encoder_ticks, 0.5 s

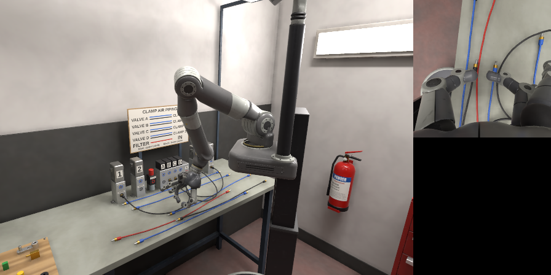R joints -44 57 -30 146 122 67 -107, 397 138 84, 31 36 -88, 88 -46 12, 17, tips 0 -21 158, 30 124 157, 0 19 160, -30 122 160. Torso joints 989. Base. Camera -36 1106 720, 29 -92 -27, -95 -30 2
1548,2697,1705,3709,3435,2813,834,17,0,-21,158,30,124,157,0,19,160,-30,122,160,989,0,0,2048

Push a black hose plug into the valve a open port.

1579,2793,1746,3705,3454,2940,732,16,0,-21,158,30,124,157,0,19,160,-30,126,156,989,0,0,2048
